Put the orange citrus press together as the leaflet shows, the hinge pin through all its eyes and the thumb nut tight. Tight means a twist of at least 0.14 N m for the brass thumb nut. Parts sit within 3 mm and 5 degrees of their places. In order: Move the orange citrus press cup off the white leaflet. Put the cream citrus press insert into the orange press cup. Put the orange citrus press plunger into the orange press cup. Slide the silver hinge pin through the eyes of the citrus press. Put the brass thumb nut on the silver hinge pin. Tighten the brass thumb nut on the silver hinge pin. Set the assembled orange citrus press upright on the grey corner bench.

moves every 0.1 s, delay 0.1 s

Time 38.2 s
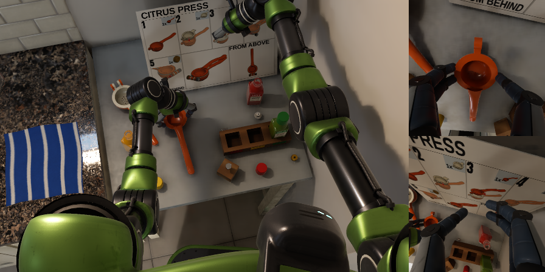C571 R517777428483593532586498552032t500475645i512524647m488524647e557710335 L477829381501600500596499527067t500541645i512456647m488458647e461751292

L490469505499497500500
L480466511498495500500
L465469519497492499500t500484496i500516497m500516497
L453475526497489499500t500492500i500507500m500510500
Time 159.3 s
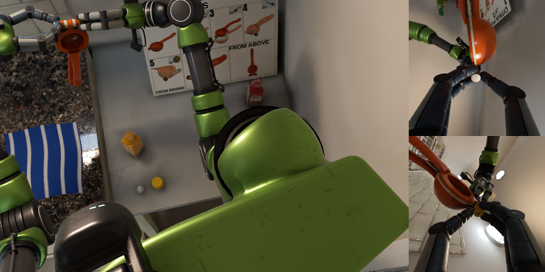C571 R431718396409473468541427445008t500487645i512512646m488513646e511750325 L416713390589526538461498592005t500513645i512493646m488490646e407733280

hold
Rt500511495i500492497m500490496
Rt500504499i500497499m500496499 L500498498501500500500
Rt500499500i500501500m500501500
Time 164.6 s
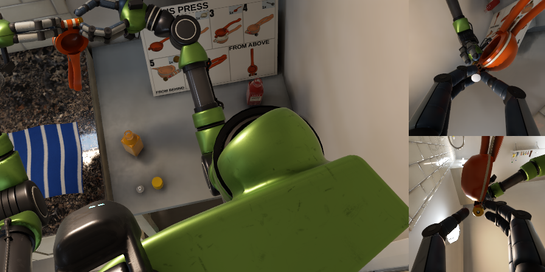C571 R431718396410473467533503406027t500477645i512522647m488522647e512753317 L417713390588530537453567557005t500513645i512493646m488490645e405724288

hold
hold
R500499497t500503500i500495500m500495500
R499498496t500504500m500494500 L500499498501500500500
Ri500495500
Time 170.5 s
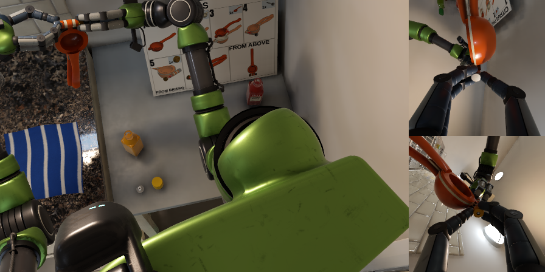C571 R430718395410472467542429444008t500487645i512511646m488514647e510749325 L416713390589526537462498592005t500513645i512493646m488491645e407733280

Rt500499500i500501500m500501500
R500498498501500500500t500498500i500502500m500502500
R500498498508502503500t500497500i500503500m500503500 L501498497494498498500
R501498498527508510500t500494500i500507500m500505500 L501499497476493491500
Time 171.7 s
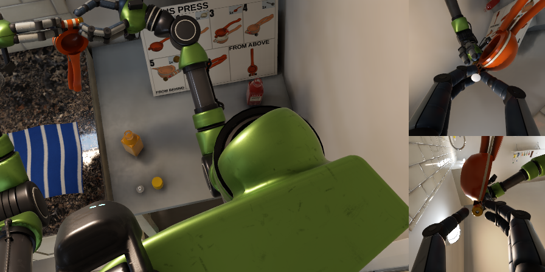C571 R431717396409474468532503405027t500477645i512522647m488521647e512753316 L417713390588530537453567558004t500513645i512493646m488491645e405725288

hold
hold
hold
R500499499500498500500t500504501i500494500m500495500
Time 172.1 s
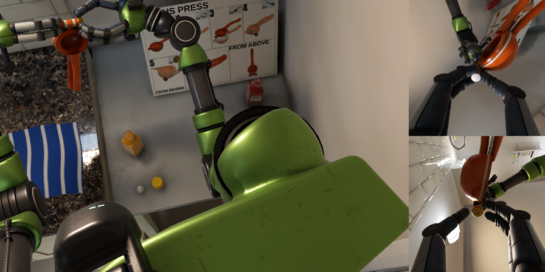C571 R431717396409473469532503405027t500478645i512522647m488521647e512753316 L417713390588530537453567558004t500513645i512493646m488491645e405725288

hold
R500499499500498500500t500505500i500494499m500495500 L500498498501501500500
R500499498t500506500i500494500m500494500
Rt500506500i500494500m500495500
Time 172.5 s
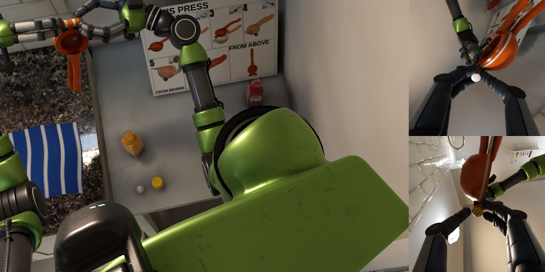C571 R431717396409473467533503406020t500481646i512517647m488518647e512753317 L417713390588530537453567558004t500513645i512493646m488491645e405725288

R500499498497499498500t500506500i500495500m500495500 L500499497504501502500
R499499497482494493500t500501499i500493499m500499499 L500499498518505507500
R498499497464489486500t500506497i500495498m500495498 L500499498534510512500
R498499497449485481500t500511494i500492496m500491496 L500499498547514516500t500482492
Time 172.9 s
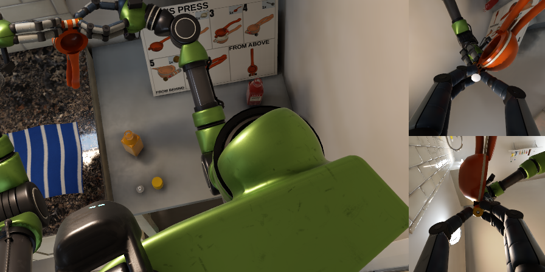C571 R431718396410474466536496407011t500485646i512513647m488514647e512752317 L417713390588530536453561564004t500513645i512493646m488491645e406726287

R499499498442483478500t500513495i500494497 L500499498554516518500t500488495i500509496m500513494
R499499499453487482500i500496498m500489496 L499499499544512515500
R500499499472493489500t500513495i500495498m500488495 L499499499526506508500t500486494i500510495m500514493
R500499499m500487495 L499499499t500487495i500509496m500513494
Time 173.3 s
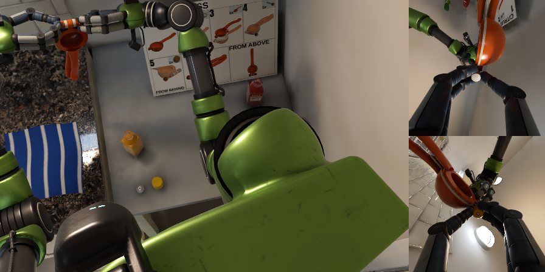C571 R431718395410473466543436436008t500487645i512510646m488514647e511750324 L417713390589527537461506592005t500514645i512493646m488491645e407732281

R500499498498499498500t500510497i500496499m500489496 Lt500486494i500510495m500514493
Rm500488496 Lt500484493i500512494m500516492
Rt500512495i500494498m500487495 Lt500482491i500514493m500518491
Rt500510496i500495498m500488496 Lt500481491
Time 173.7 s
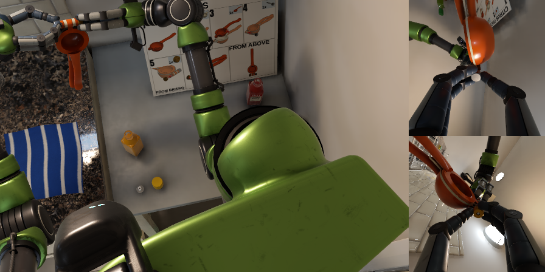C571 R431718396409474467541429443008t500487645i512510646m488514647e510749326 L416713390589526538462497592005t500513645i512492646m488491645e407733280

Rt500512495i500494498m500487495
Rt500513494i500493497m500485494
Rt500514494i500492497
Rt500508496i500495498m500491496
Rt500501500i500499500m500498500 L500498498501500501500
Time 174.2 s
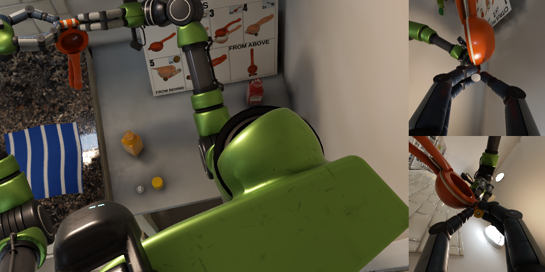C571 R430718396409474466541429443008t500487645i512510646m488514647e510749326 L416713390589526538462498592004t500513644i512492646m488491645e407733280

Rt500499500i500501500m500501500
Rt500498500i500503500m500503500 L501498498500500500500
R500499498508502504500t500497500i500504500m500504500 L501498497492498497500
R501498498528508511500t500494500i500509500m500506500 L501498497474492490500
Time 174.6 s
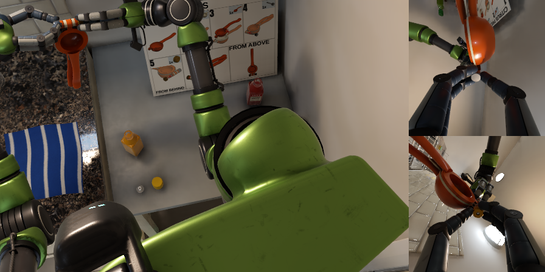C571 R430718396409474466541429443011t500485645i512511646m488516647e510749326 L416713390589526538462497592004t500513644i512493646m488491645e407733280

R501498498546514517500t500491500i500511500m500506499 L501498497457487485500
R501498498555517520500m500503499 L500498498449485482500
R501499498553517520500t500497500i500504500 L500497498450485483500
R501500500537513514500 L499498498465489488500
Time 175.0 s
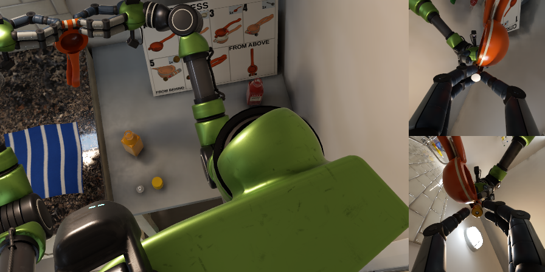C571 R431717395410474466542468415027t500477645i512521646m488522646e512752320 L417713390589528537454540580004t500513644i512493646m488491645e406729284

R501501501519508508500 L499498498481494494500
hold
R500499498 L500498498
hold
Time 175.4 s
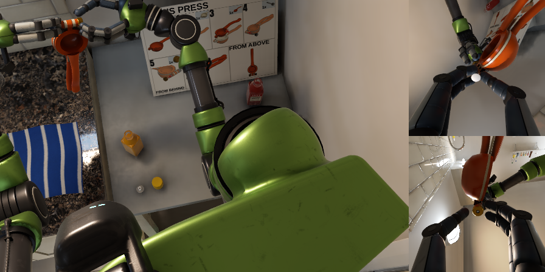C571 R431718396409474467533503406028t500477645i512522646m488522646e512753317 L416713390588530537453566558004t500513644i512493646m488491645e405724288

hold
hold
hold
R499499497t500505500i500496500m500496500
R499499497499500500500 L500498498501500500500
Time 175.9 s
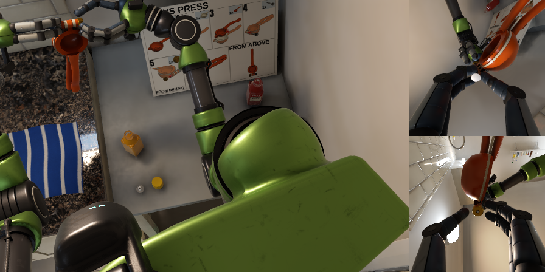C571 R431717396409473468533503406028t500477645i512522646m488522646e512753316 L417713390588530536453567558004t500513644i512493646m488491645e405724288

Ri500496500m500496500
R500499497t500505500i500496500m500496500
Rt500505500i500496500m500496500 L500498498501500500500
R500499497496498499500i500496500m500496500 L500499498504501501500
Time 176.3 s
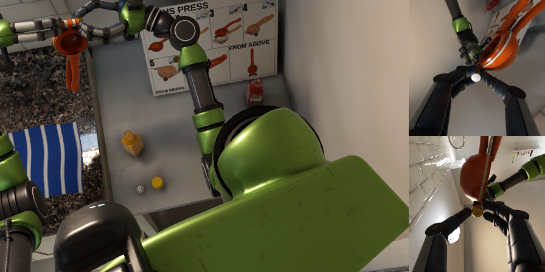C571 R431718396409473468533502406018t500482645i512518646m488518646e512753316 L417713390588530536453566559004t500513644i512493646m488491645e405724288

R499499497481494493500t500499500i500496500m500496500 L500499498518505506500
R498499497464489487500i500496500m500495500 L500499498534510512500
R498499498450485482500i500496500 L500498498547514516500t500482492i500513494m500517492
R499500498442483479500i500496500m500495500 L499498498554516519500t500488495i500509496m500513494
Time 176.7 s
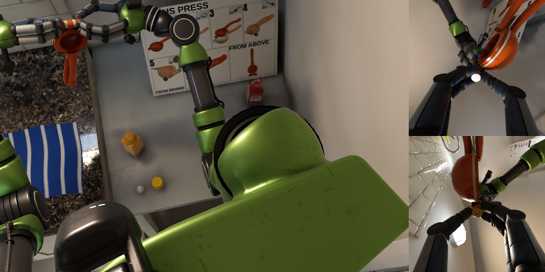C571 R430718395410472467538482409013t500483646i512513646m488513646e512753317 L417713390588529537453551572004t500513644i512493646m488491645e406727285

R500500499452486482500i500496501m500500499 L499499499544512515500
R500500499472492489500t500503499i500499500m500498499 L499499500526506508500
R500499499t500509497i500496498m500495498 Li500512495
Rt500512495i500494496m500490496 L500498498503500500500t500485494i500513495m500515493
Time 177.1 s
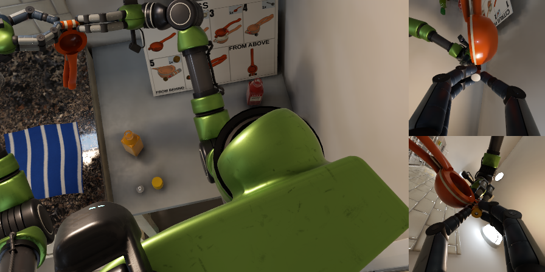C571 R430718395409472468542430442013t500482646i512510647m488513647e511750324 L416713390589527537462499592005t500513644i512491646m488491646e407732280

Rm500489496 Lt500483493i500515494m500517492
Rt500511495i500494497m500488495 Lt500482492i500516493m500518491
Rt500512495i500493497m500486494
hold
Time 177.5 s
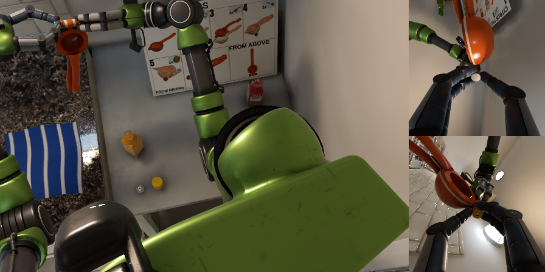C571 R430718395409473468542429444009t500485644i512509645m488513647e511750325 L417713390589526538462497592005t500513645i512492646m488491646e407733280

Rt500509497i500496498m500488495
Ri500496498
Rt500504498i500498499m500494498
Rt500500499i500500501m500501500
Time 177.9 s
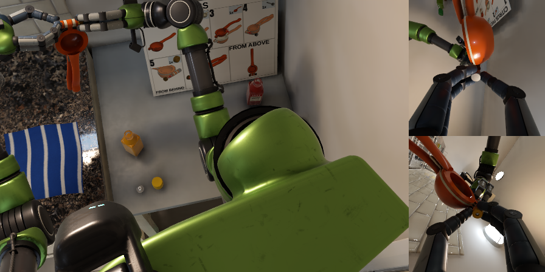C571 R430718395409473468542429444009t500485644i512509645m488513647e511750325 L416713390589526538462497592005t500513645i512492646m488491645e407733280

Rt500499500i500502500m500502500
Rt500498500i500503500m500503500
R500499498514504505500t500496500i500504499m500504499
R501498498535510512500t500494500i500509500m500506499
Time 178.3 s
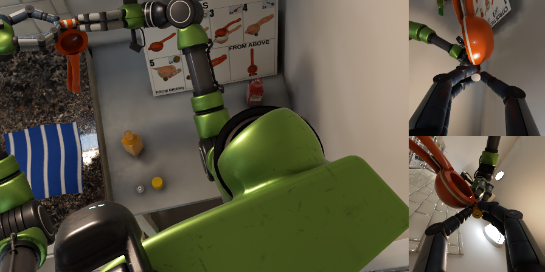C571 R430718395409473468542429444012t500483644i512510645m488515647e511750325 L416713390589526538462497592005t500513645i512492646m488491645e407733280

R501498499551515518500t500492501i500509501m500505500
R501498499556517519500t500496501
R501499500550516517500t500500501i500504501
R501500500532511511500
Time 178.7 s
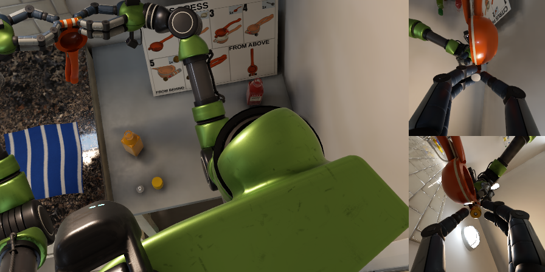C571 R431717395410473466541473413026t500476645i512519646m488520647e512752319 L416713390589526538462497592005t500513645i512492646m488491645e407733280

R501500500515506506500
hold
hold
R500499498
